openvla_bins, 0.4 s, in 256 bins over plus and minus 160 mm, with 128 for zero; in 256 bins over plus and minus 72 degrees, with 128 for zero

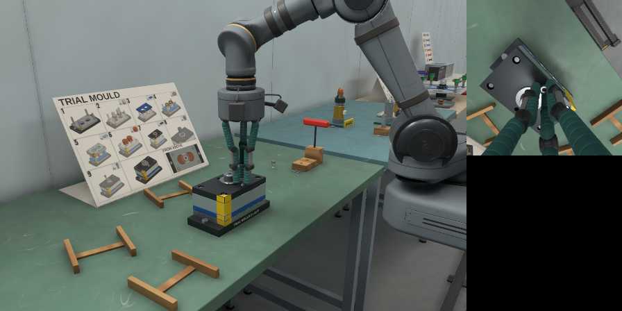R 20 48 863, 2 95 30, 78 18 -60, 12. Base. Camera 411, -1 -95 -30

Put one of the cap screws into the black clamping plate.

128 131 128 128 128 128 45 128 128 128
